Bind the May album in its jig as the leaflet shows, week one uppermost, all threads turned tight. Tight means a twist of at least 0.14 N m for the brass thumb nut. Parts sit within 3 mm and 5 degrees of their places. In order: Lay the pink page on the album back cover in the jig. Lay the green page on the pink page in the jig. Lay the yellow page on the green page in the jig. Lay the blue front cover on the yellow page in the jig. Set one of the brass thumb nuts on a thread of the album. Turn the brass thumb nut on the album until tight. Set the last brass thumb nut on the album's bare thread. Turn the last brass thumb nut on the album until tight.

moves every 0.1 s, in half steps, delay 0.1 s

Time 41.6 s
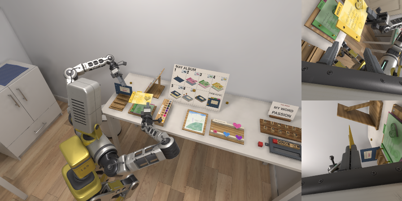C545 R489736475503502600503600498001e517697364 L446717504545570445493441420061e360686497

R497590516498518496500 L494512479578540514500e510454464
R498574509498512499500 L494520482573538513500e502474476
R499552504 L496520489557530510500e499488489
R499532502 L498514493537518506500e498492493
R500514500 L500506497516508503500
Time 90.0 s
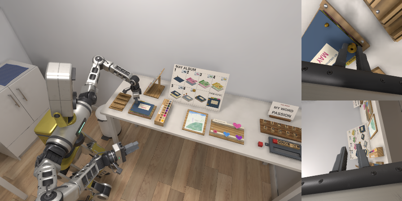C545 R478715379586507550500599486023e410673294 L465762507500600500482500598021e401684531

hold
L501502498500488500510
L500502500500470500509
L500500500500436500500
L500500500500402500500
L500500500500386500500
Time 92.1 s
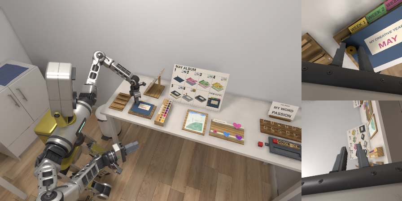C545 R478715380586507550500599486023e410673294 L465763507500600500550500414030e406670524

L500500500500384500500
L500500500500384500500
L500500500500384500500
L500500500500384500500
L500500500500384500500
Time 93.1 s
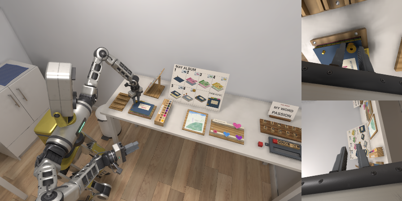C545 R478715380586507550500599486023e410673294 L465763507500600500571500570030e415656512

hold
L500500500500550500470
L500500500500600500500
L503500500500618500500
L503500500500618500500
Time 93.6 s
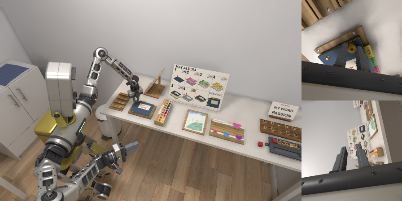C545 R478715379586507550500599486023e410673294 L465763507500600500591500541021e412659515

L503500500500620500500
L503500500498620499500
L504500498498620499500
L504500498498620499500
L504500498498620499500
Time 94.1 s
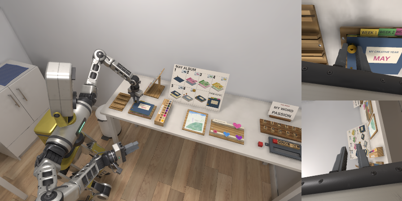C545 R478715380586507550500599486023e410673294 L465763508499600500577501436021e407668523

L504500498500620497500
L506500500500620497500
L507500498498620499500
L507500498498620499500
L507500498498618499500
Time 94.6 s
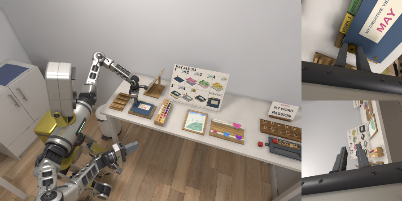C545 R478715380586507550500599486023e410673294 L464763508499600501477500403021e404675527

L505500497497618497500
L505500497497620497500
L505500497498620499500
L504500498498620499500
L504500498498620499500
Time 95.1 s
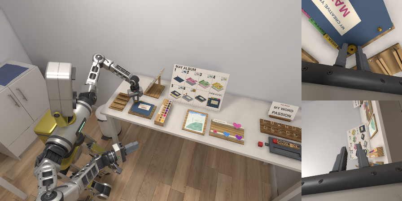C545 R478715380586507550500599486023e410673294 L465763508499600501403500477021e402679529

L504500498498620499500
L503500497498620499500
L503500497498620499500
L503500497500620500500
L503500497500612500500
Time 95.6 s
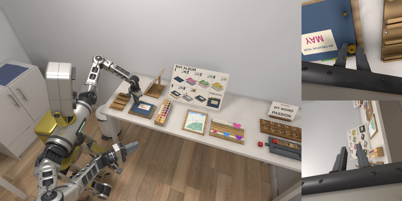C545 R478715380586507550500599486023e410673294 L465763508500600500436500577021e401682530

L501500498499570502500
L501500498500526500500
hold
hold
L501500498500488500510
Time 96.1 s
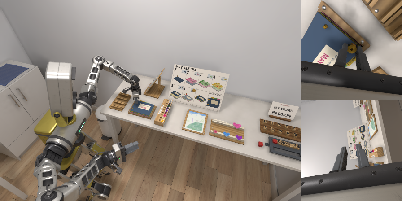C545 R478715380586507550500599486023e410673294 L465763507500600500485500599021e401684531

L501500498500470500500
L500500500500434500500
L499500502500400500500
L500500500500386500500
L500500500500384500500
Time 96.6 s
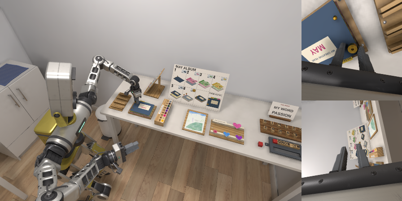C545 R478715379586507550500599486023e410673294 L465763507500600500443500582031e402683530

L500500500500382500500
L500500500500382500500
L500500500500382500500
L500500500500382500500
L500500500500384500500e505480491
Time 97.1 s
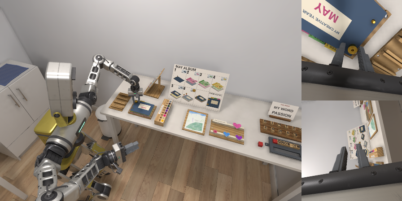C545 R478715379586507550500599486023e410673294 L465763507500600500401500488031e402680529

L500500500500384500500
L500500500500382500500
L500500500500382500500
L500500500501382498500
L500500500500382500500
